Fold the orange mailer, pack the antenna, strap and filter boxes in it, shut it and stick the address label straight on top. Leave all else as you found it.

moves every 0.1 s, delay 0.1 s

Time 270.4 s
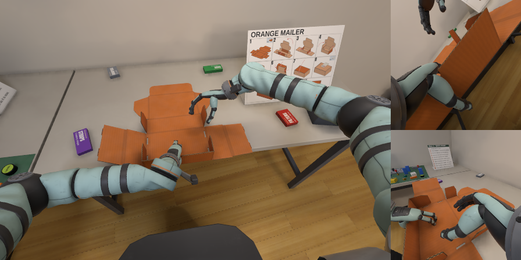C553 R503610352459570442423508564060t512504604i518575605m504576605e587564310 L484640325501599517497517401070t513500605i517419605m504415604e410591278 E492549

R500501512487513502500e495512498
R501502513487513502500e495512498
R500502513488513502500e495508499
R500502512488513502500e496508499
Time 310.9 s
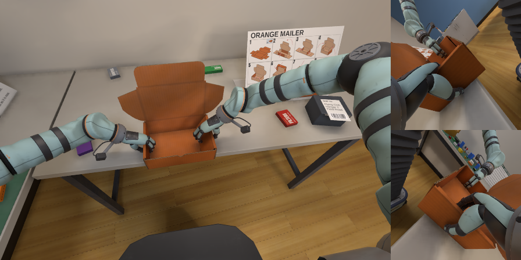C553 R510633343497600500402497483034t513516604i517561605m503565605e575540317 L455638333516599503403517482004t512468603i517451604m503451606e387575273 E492549

Rt500509499i500493499m500496500
Rm500496500
R499500500t500505499i500496499m500498500
Rt500503500i500498500
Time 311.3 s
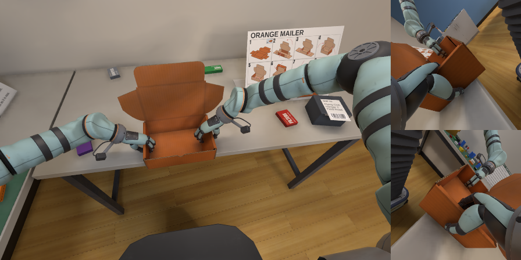C553 R510633343498600500402498482028t513519604i517557605m503560605e575540317 L455638333516599503403517482004t512468603i517451604m503451605e387575273 E492549

Rt501505500i500497500
R500501500t501514497i500492498m500497499
R502503501t502517496i500490497
R503502501499500503500t502519495i500488497m500494499
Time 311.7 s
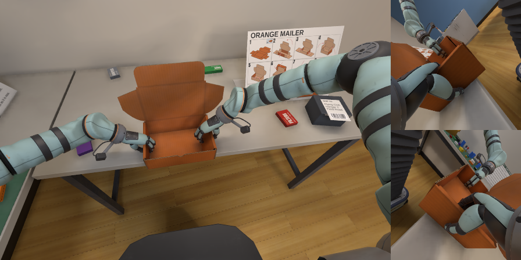C553 R511634343498600500402498482024t513520604i517556605m503558604e575540317 L455638333516599503403517482004t512468603i517451604m503451606e387575273 E492549

R503501500498499507500t501517495i500488497
R505500501498499511500t501517495i499487496m500495499
R506500501498500513500t502518494i499486495m500495498
R506500501498500512500t502518495i499484495m500494498
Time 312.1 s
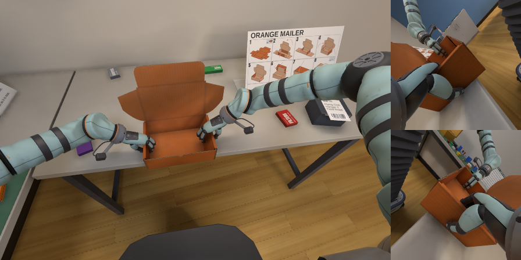C553 R512634343489599498402488482020t513524603i518556605m503556605e580545316 L455638333516599503403517482004t512468603i517451604m503451606e387575273 E492549

R506499502498500510500i500483494m501493497
R504498502499501508500t502517495i500481493m501492497
R502498502499501506500t502517494i499479492m501490496
R501498501t502517494m500491497
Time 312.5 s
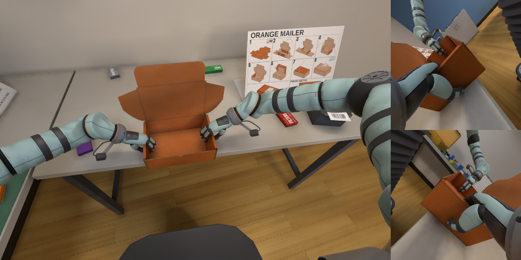C553 R513634343474597496405474483013t513528602i518554605m504555604e586552313 L455638333516599503403517482004t512468603i517451604m503451606e387575273 E492549

Rt502518493i499482492m500492497
R499500500500500498500t502518493i500484493
R498501500501500495500t502520491i500484493m500495498
R498501500501500494500
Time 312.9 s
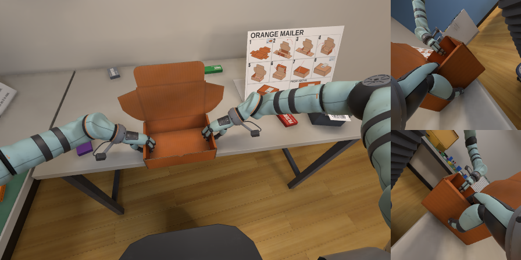C553 R514634343473596495405473483005t513531602i516547603m504549603e586553312 L455638333516599503403517482004t512468603i517451604m503451606e387575273 E492549

R498501500501500494500
hold
R499501498500499498500
hold
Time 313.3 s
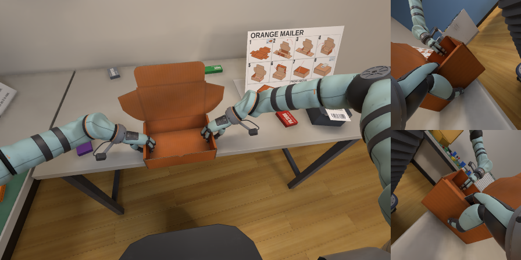C553 R513634344481598497403480483004t514531602i522546604m504548602e584549314 L455638333516599503403517482004t512468603i517451604m503451606e387575273 E492549

hold
R499506499t501518493i495486494m500497499
R499510499500500501500t501514495i495489495m500498500
R500512499t500510497i496491496m500499500
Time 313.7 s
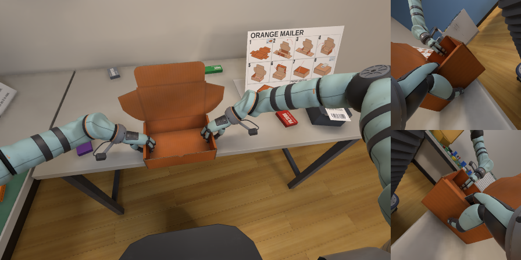C553 R513634344481598497403481483004t514531603i521547604m504548602e583549314 L455638333516599503403517482004t512468603i517451604m503451606e387575273 E492549

R499515499i498493498m500500501
R499513500t501508498i499494498
R499510500t501507498i499495498m500501500 L499511499500500501500
R499509500500500501500t501506498
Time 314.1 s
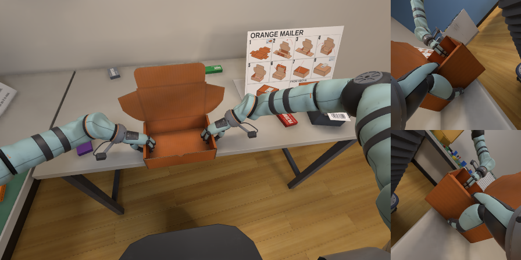C553 R513638344480598497404480483005t513530603i518547604m504549604e583552314 L455638333516599503403517482004t512468603i517451604m503451606e387575273 E492549

R499510500i500496498
R499511500t500505499i500496499m500500501
hold
R499511500
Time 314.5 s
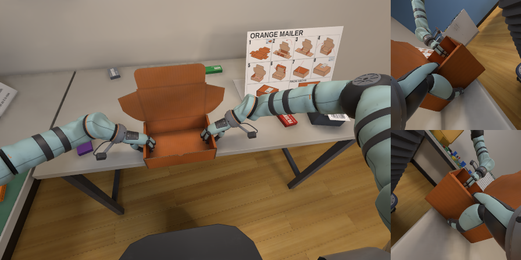C553 R513638344479598497404479483006t513530603i517547604m504550604e583553314 L455638334516599503403517482004t512468603i517451604m503451606e388575274 E492549

Rt500505499i500497499
R500511500
Rm500501500
hold
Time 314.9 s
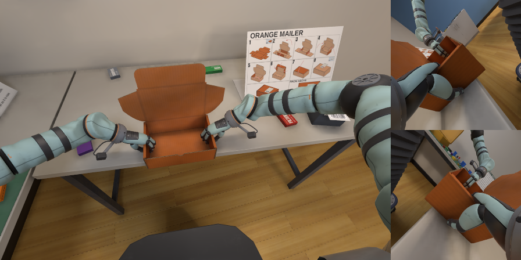C553 R513638344479598497404479483007t513529603i517547604m504550604e583553314 L455638334516599503403517482004t512468603i517451604m503451606e388575274 E492549

hold
R500504500t501508497i500495498m500499499 L499504499501501498500t502486495i500509497m501507497
R499498501t501509497 L499499500501501496500t502487495
R498497508t501510497i500493498m500497499 L499498507501500497500i500508497m501506497
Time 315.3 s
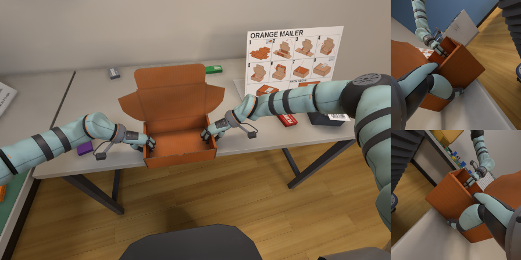C553 R513638344479598497404479483007t513529603i517547604m504550604e583553314 L455638333518598503403518482004t512468603i517451605m503451606e387575273 E492549

R497498514m500498500 L498498515501500499500t502487495
R497498516500501500500 L497498518i500507498m500505498
R497498517t501510497i499492497m500498500 L497498519501501500500t501487496i500506498
R498499518t501511497 L498499520
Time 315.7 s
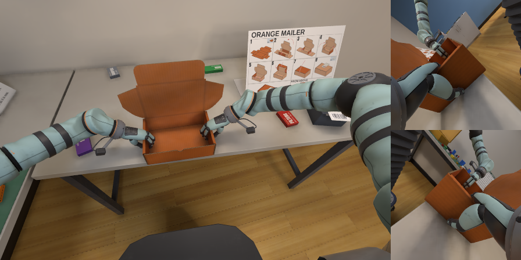C553 R513637348480598496404479483006t513529603i518547605m504549604e581553314 L455637337520598503404520483005t513469604i517452605m504451605e390575274 E492549

R498499517500501500500 L498499520500501499500
R497499517i499492497m500498499 L497499519
R497499518 L497499519501501500500
R497499517501501500500 L497499520
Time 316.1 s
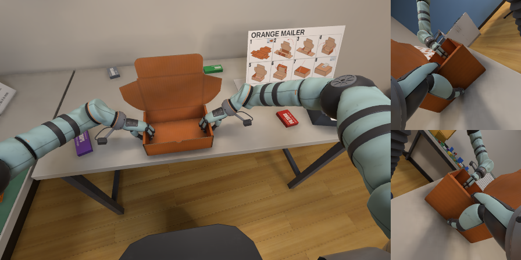C553 R511637356480598496403479485006t513530604i517547605m503548604e574556315 L453637347521598503403521484005t512469604i517451605m503451606e397575280 E492549

R497499515 L497499519
R499499509500501501500 L499499510
L500499502
hold
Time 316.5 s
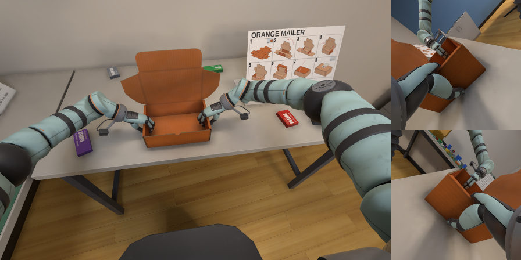C553 R511637363479598497403479485005t513530604i517547605m503548604e568559315 L452637354520598503403521485005t512469604i517451605m503451606e405574285 E492549

hold
hold
hold
L500499497
L499499496
